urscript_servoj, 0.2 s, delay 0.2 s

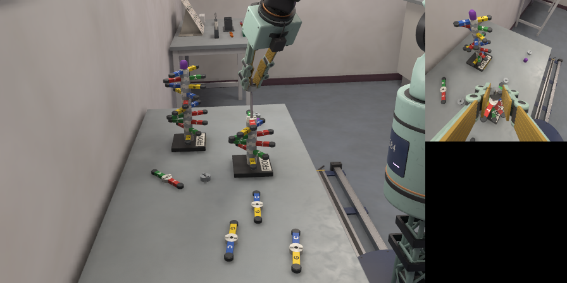R joints -14 21 139 -68 35 -35, 564 -58 293, 20 -51 -84, -93 -37 0, 29. Torso joints 149. Camera 678 1141 645, 1 -91 -41, -100 1 -4
servoj([-0.2381, 0.3748, 2.4249, -1.1950, 0.6168, -0.6154])
rq_move(213)
set_torso([0.149])

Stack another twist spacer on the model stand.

servoj([-0.2377, 0.5018, 2.4611, -1.4315, 0.5720, -0.3325])
rq_move(226)
